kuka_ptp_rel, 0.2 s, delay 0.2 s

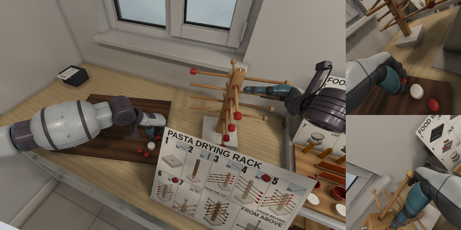R joints 95 62 -86 122 32 -48 160, 740 -138 286, 45 80 -38, 66 -59 -46, 119, tips 22 -13 152, 30 130 153, 6 130 155. L joints 52 60 -53 114 54 -48 7, 607 224 29, 0 0 -100, -75 66 0, 12, tips 21 -41 154, 34 -75 155, 9 -73 155. Torso joints 483. Base. Head 17 48. Camera 189 23 686, 64 19 -74, 29 -96 0

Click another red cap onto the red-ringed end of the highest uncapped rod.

R: GRIP(118.7)
L: GRIP(0.0)
L: SET_thumb({thumb_x 0.2, thumb_y 0.9, thumb_z -0.6})
